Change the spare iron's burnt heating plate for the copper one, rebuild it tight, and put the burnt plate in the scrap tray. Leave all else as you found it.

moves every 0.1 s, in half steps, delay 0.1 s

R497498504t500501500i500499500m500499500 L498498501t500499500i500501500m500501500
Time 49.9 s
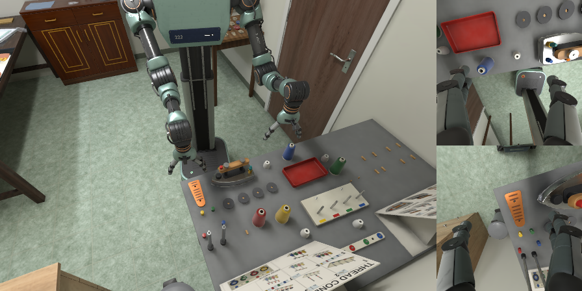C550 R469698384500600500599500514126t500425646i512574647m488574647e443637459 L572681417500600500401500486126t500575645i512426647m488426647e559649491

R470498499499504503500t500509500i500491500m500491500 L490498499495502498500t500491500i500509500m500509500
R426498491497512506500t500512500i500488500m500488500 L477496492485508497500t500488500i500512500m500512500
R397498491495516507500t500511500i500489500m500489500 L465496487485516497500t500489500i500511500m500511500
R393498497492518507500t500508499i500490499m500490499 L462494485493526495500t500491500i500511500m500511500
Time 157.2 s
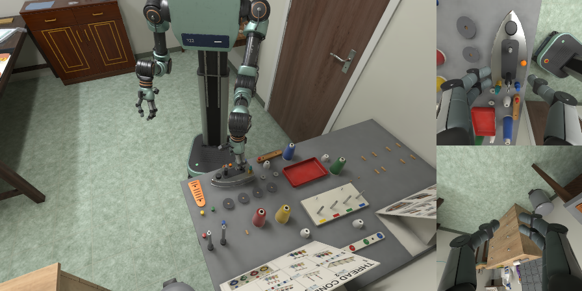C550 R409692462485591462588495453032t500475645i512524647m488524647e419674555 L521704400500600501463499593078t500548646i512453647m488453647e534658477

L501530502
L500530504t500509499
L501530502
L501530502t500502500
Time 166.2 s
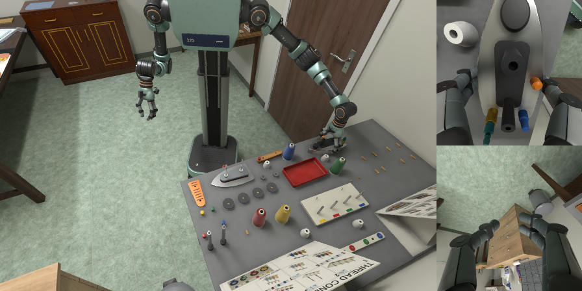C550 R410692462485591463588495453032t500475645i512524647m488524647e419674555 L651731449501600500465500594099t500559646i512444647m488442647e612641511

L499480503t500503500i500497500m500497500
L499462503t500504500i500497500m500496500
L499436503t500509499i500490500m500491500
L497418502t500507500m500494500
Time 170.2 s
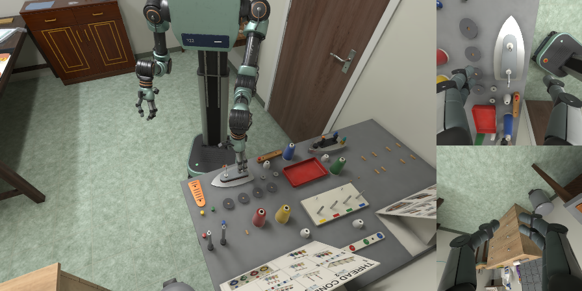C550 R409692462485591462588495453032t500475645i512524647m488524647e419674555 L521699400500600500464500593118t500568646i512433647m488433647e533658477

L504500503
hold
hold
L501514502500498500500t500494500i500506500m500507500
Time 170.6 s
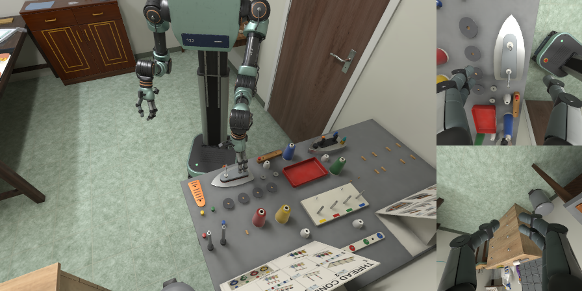C550 R409692462485591462588495453032t500475645i512524647m488524647e419674555 L521699400500600500464500593118t500568646i512433647m488433647e534658477

L501530502t500488500i500511500m500512500
L502538503i500511500m500512500
L502540503500498500500t500492500i500511500m500511500
L501542502t500495500i500511500m500512500
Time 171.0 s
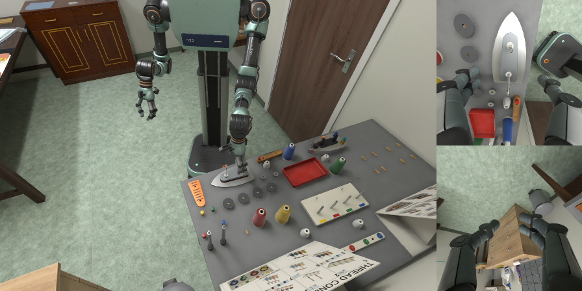C550 R409692462485591462588495453032t500475645i512524647m488524647e419674555 L522706400500600500463500593096t500557646i512444647m488444647e534658478

L501544502t500496500i500511500m500512500
L501542502t500495500i500511500m500512500
L501542502t500493500i500511500m500511500
L501542502t500491500i500505500m500505500
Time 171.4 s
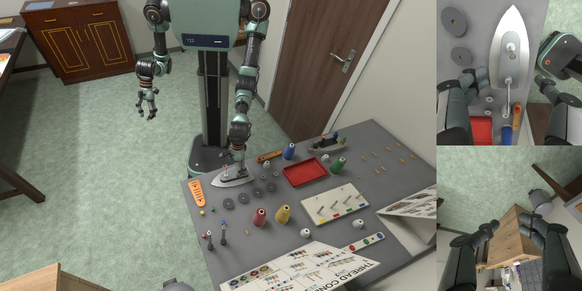C550 R409692462485591462588495453032t500475645i512524647m488524647e419674555 L522716400500600500462500593078t500552646i512456647m488458647e535659479

L502542503t500491500i500505500m500504500
L502544503t500491500i500503500
L501544502t500503500i500501500
L500540500t500492499i500510499m500509499
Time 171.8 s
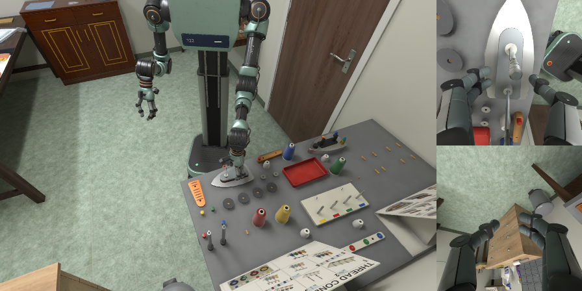C550 R409692462485591462588495453032t500475645i512524647m488524647e419674555 L522727400500600500462500593062t500542646i512462647m488463647e535659478

L501534502t500497500i500501500m500501500
L502520503
Lt500498500i500497500
L499500503i500497500m500497500
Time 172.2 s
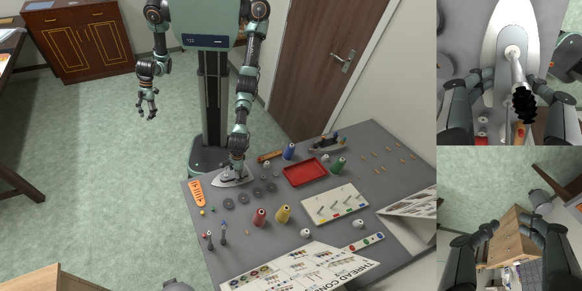C550 R409692462485591462588495453032t500475645i512524647m488524647e419674555 L522731400500600500462500593056t500539646i512466646m488466646e535658477

Li500497500m500497500
Lt500496499i500503500m500503500
Lt500488500i500511501m500511501
L501500502t500488500i500512500
Lt500488500i500512500m500512500
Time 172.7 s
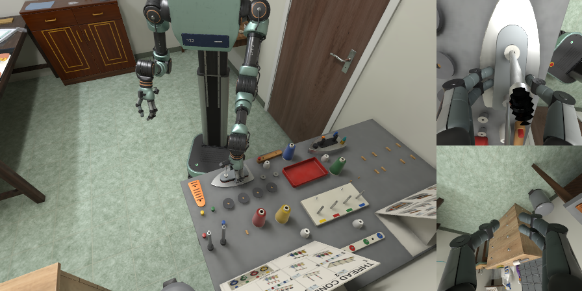C550 R409692462485591462588495453032t500475645i512524647m488524647e419674555 L522731400500600500462500593050t500534645i512467647m488467647e535658477

Lt500494498i500502499m500505498
Lt500481493i500511496m500515495
L500500504t500470488i500520493m500523492
L502488503t500468487i500524492m500526492
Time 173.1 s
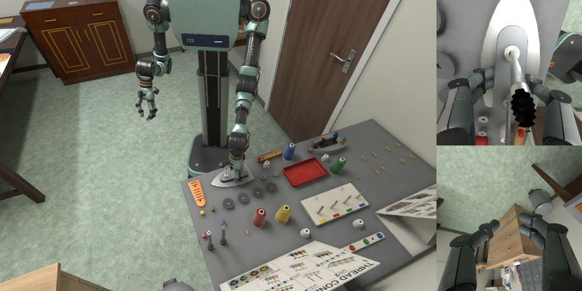C550 R409692462485591462588495453032t500475645i512524647m488524647e419674555 L522731400500600500462500593043t500531645i512471647m488469647e535658477

L502470503t500468487i500525492m500528492
L501444502
L501424502
L501404502m500527491
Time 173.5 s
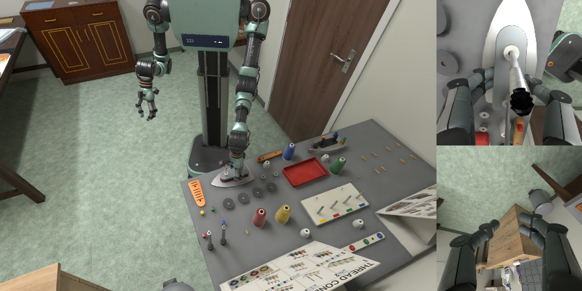C550 R409692462485591463588495453032t500475645i512524647m488524647e419674555 L522727400500600500462500593042t500530645i512471646m488469647e535659479

L501398502
L500408500
L500418500
L501438502
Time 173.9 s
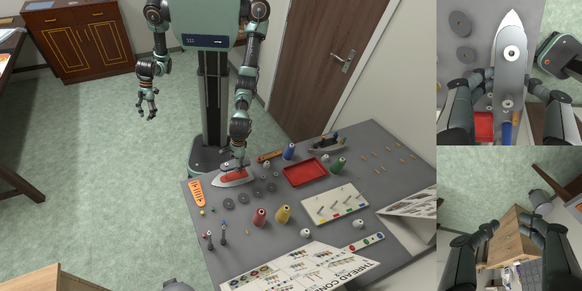C550 R409692462485591462588495453032t500475645i512524647m488524647e419674555 L522707400500600500462500593042t500530645i512471646m488469647e534659478

L501458502
L499476503
hold
hold
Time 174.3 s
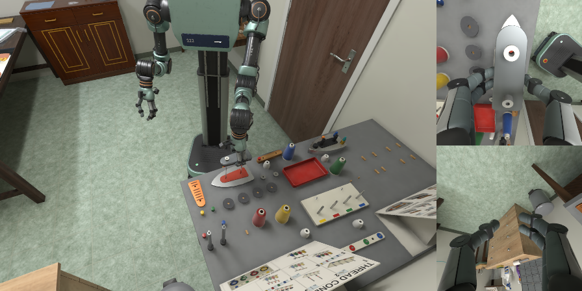C550 R409692462485591462588495453032t500475645i512524647m488524647e419674555 L522698400500600500462500593042t500530645i512471646m488469647e534658477

hold
B501503501
B504511504
B509523507
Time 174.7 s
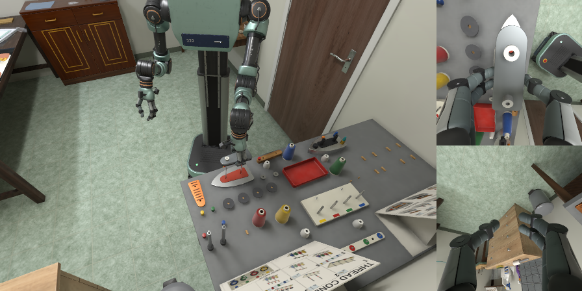C550 R410692462485591462588495453032t500475645i512524647m488524647e420674555 L522698400500600500462500592042t500530645i512471646m488469647e534658477

L509498500500500500500 B513534511
B517545514
B520553517
B521558518
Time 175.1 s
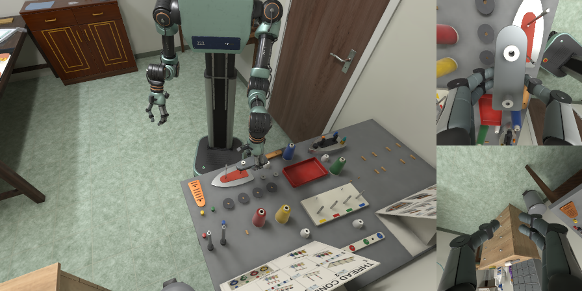C550 R428692451486591462590495456032t500475645i512524647m488524647e433674546 L543698393501600500459500591042t500530645i512471646m488469647e549657471

B521560519
B522561520
B520555518
B519551517
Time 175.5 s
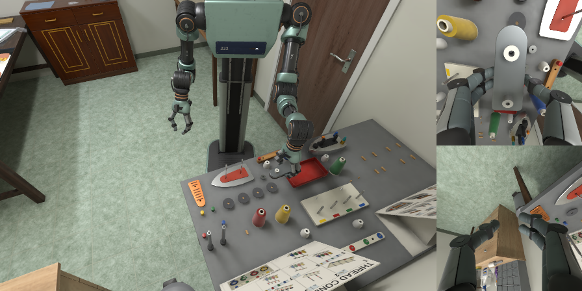C550 R460692435488591461592495461032t500475645i512524647m488524647e457674531 L577698384500600500453500588042t500530645i512471646m488469647e578658463

B516543514
B512534511
L495494503 B508522507
B504510504
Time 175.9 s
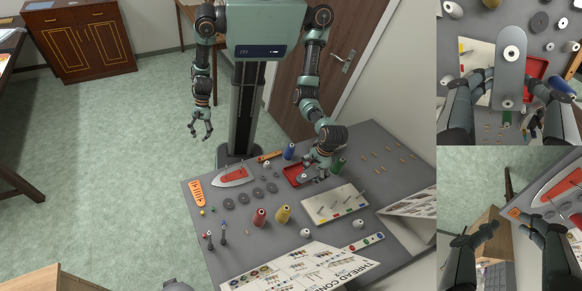C550 R481691426489591461593496465032t500475645i512524647m488524647e476674521 L601699379500600500450499587042t500530645i512471646m488469647e600658458

hold
hold
hold
hold
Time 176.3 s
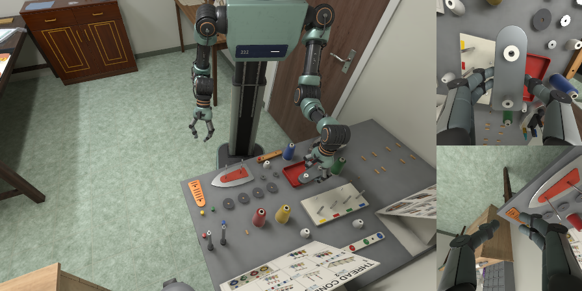C550 R481692426490591461594495465032t500475645i512524647m488524647e479674519 L601698380500600500450500586042t500530645i512471646m488469647e603658457

hold
hold
hold
hold
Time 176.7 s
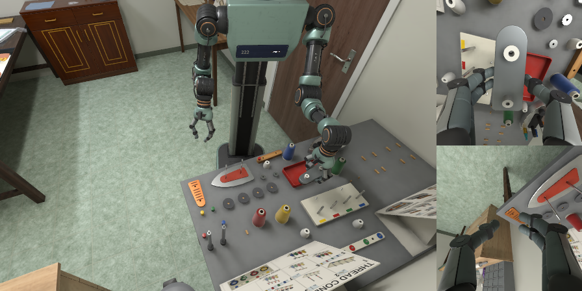C550 R482692425490591461594495465032t500475645i512524647m488524647e479674519 L602698379500600500450500586042t500530645i512471646m488469647e603657457

hold
L516496509
L536500515500502500500
L564502524
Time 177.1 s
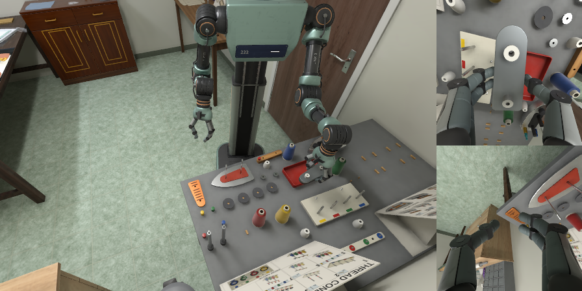C550 R482692425490591461594495465032t500475645i512524647m488524647e479674519 L604698380500600500450500587042t500530645i512471646m488469647e604658457

L584504531500504500500
L596506536500504500500
L602508540500504500500
L602506540500504500500
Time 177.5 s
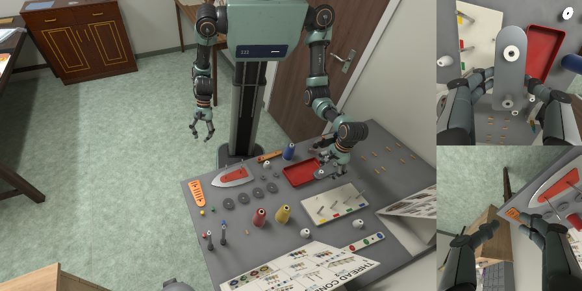C550 R482692425490591461594495465032t500475645i512524647m488524647e479674519 L622701386500600500452500588042t500530645i512471646m488469647e616662463

L605506540500504500500
L604506539500506500500
L605506540
L605506540500504500500
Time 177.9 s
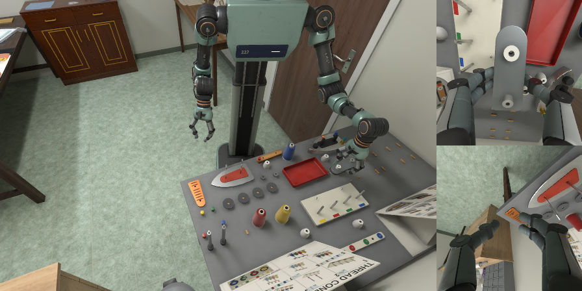C550 R482692425490591461594495465032t500475645i512524647m488524647e479674519 L644703394500600500456500590042t500530645i512471646m488469647e635662471

L602508540500504500500
L602508540499506498500
L599508539
L599520539500504500500
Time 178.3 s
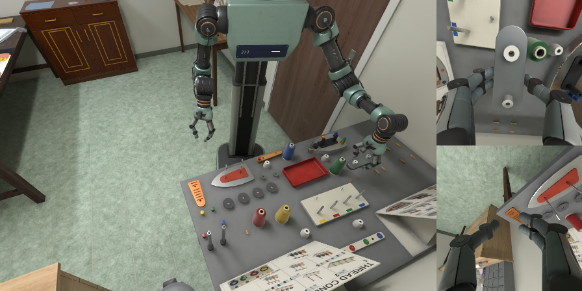C550 R482692425490591461594495465032t500475645i512524647m488524647e479674519 L667706402500600500459500591042t500530645i512471646m488469647e653657480

L596534536500504500500
L587544534500504500500
L586552535499504498500
L582550532499504498500
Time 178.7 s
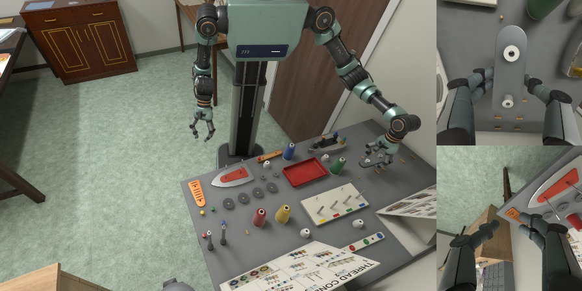C550 R482691425490591461594495465032t500475645i512524647m488524647e479674519 L688715410499600500461499592042t500530645i512471646m488469647e663651485

L574546530
L556532522499502498500
L536520515
L516504507
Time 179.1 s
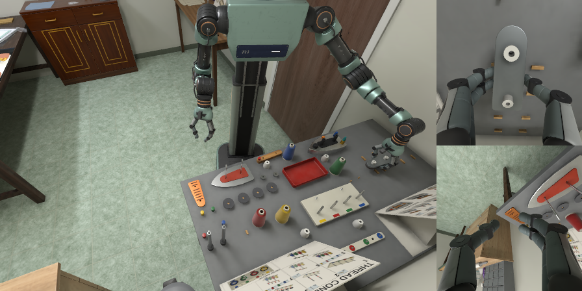C550 R482691425490591461594495465032t500475645i512524647m488524647e479674519 L703726415499600500463500593042t500530645i512471646m488469647e665648482

hold
hold
hold
hold
hold
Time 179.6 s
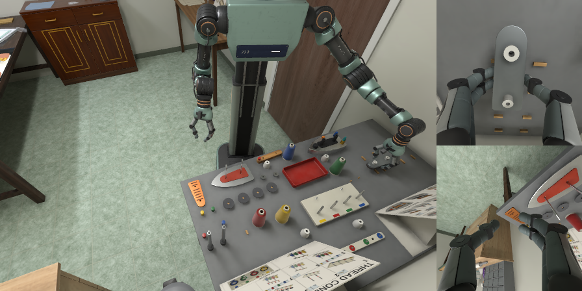C550 R482692425490591461594495465032t500475645i512524647m488524647e479674519 L704726415500600500463500593042t500530645i512471646m488469647e665648482

L497494502
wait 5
L497492502
hold
L497492502
hold
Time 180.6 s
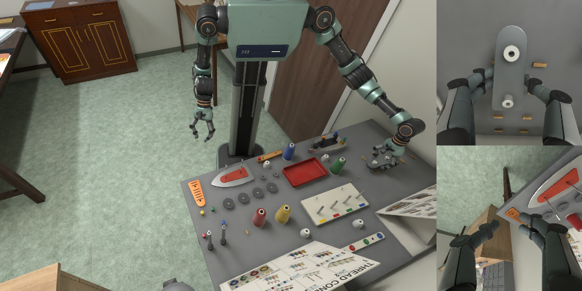C550 R482692425490591461594495465032t500475645i512524647m488524647e479674519 L704726415500600500463500593042t500530645i512471646m488469647e665648482

hold
L498498517
L500502532
L500506546
L501506552
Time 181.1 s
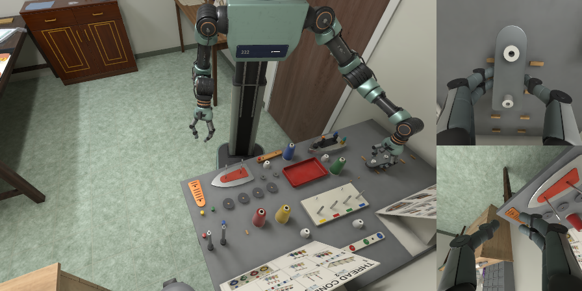C550 R482692425490591461594495465032t500475645i512524647m488524647e479674519 L704727418500600500463500593042t500530645i512471646m488469647e666648486

L501508555
L500512553
L499514539
L499514528
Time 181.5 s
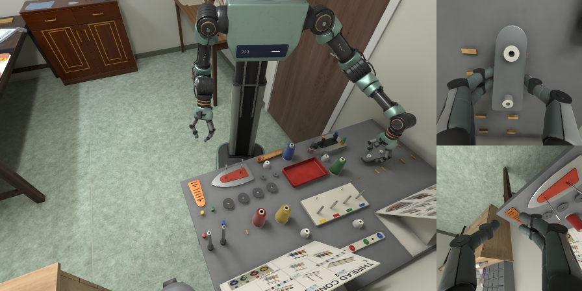C550 R482691425490591461594495465032t500475645i512524647m488524647e479674519 L704731430500600500463500593042t500530645i512471646m488470647e670647499

L498512517
L499508510
hold
L497500504
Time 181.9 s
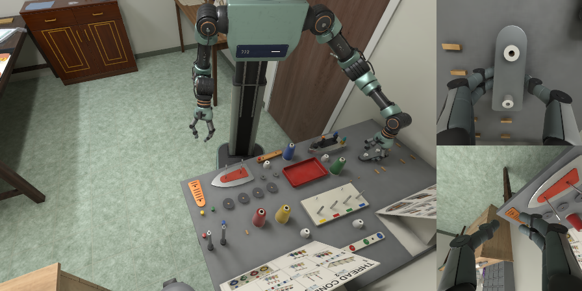C550 R482692425490591461594495465032t500475645i512524647m488524647e479674519 L704733433500600500463500593042t500530645i512471646m488470647e670648500

hold
hold
L499502503t500483495i500513497m500515496
L499500503t500501500i500501500m500501500
Lt500501500i500499500m500499500
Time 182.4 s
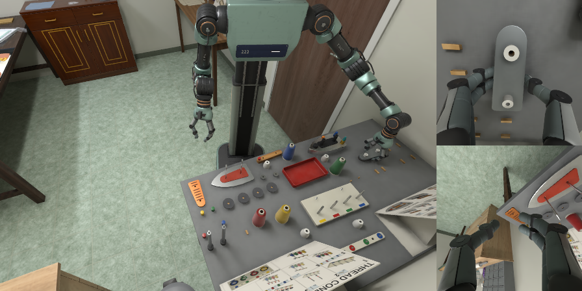C550 R482692425490591461594495465032t500475645i512524647m488524647e479674519 L704734433500600500463500593042t500530645i512471646m488470647e670648499

L497496504t500502500i500497500m500497500
L497482504t500503500i500496500m500497500
L498464501t500504500i500496500m500497500
L498436501t500503500m500497500
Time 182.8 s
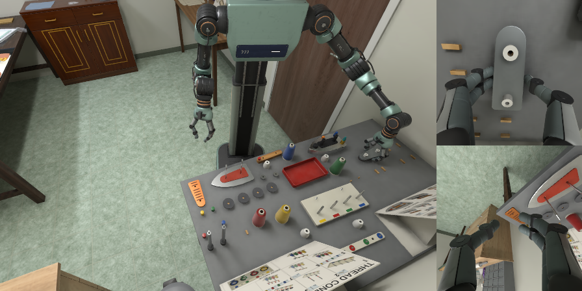C550 R482692425490591461594495465032t500475645i512524647m488524647e479674519 L704733433500600500463500593049t500533645i512468647m488466647e670647500

L499418503i500498500m500499500
L498406501t500501500
L498408501501500502500i500499500
L498428501
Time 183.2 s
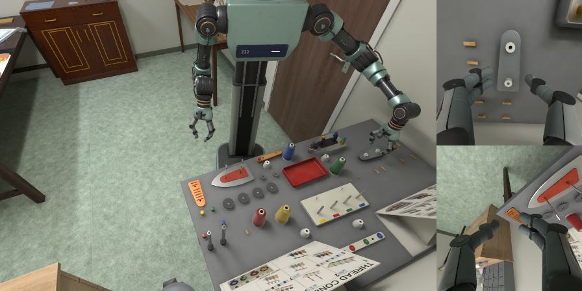C550 R482691425490591461594495465032t500475645i512524647m488524647e479674519 L704717433501600500463500593054t500536645i512465647m488464647e678636505

L498450501
L497474502
hold
hold
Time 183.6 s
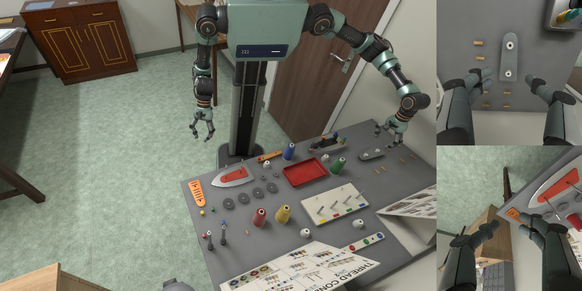C550 R482692425490591461594495465032t500475645i512524647m488524647e479674519 L704706433500600500463500593054t500536645i512465647m488464647e684626507

hold
hold
hold
B500496499
B501488496
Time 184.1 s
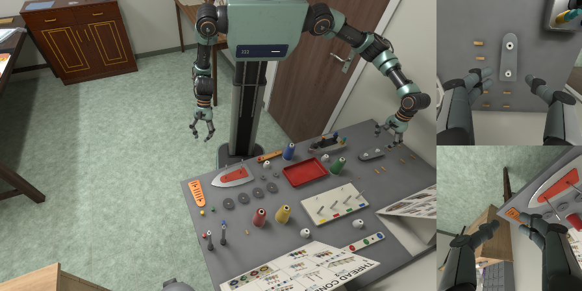C550 R482691425490591461594495465032t500475645i512524647m488524647e479674519 L704706433500600500463499593054t500536645i512465647m488464647e684626507

B502478493
B502469490
B503461488
B503453485
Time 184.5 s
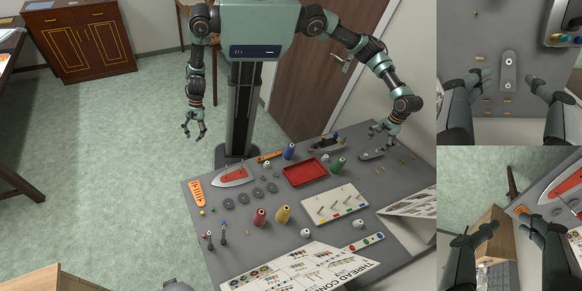C550 R470691426489591461593496463032t500475645i512524647m488524647e469674519 L692706428499600500465499594054t500536645i512465647m488464647e675626503

B503448483
B503442481
B504438480
B504434478
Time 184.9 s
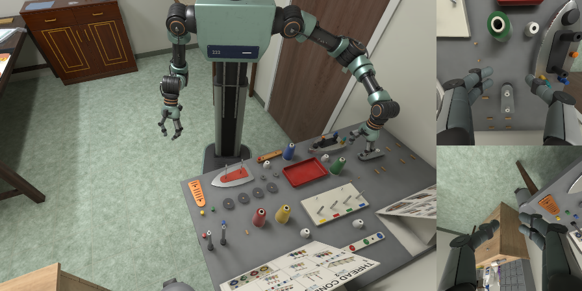C550 R437691429487591462590495457032t500475645i512524647m488524647e440674523 L659706418499600500471499596054t500536645i512465647m488464647e644626493

B504431477
B504431478
B504429477
B504433478
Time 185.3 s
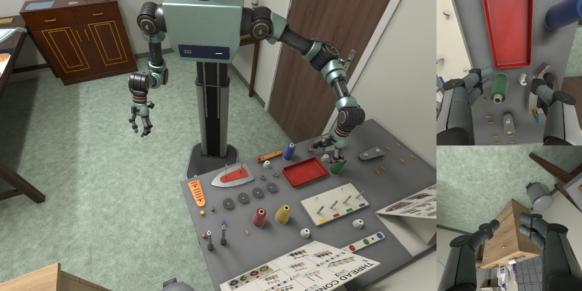C550 R404692434485591463588495452032t500475645i512524647m488524647e417674527 L625706410500600501477499597054t500536645i512465647m488464647e619626487

B504434478
B504439480
B504442481
B503448484
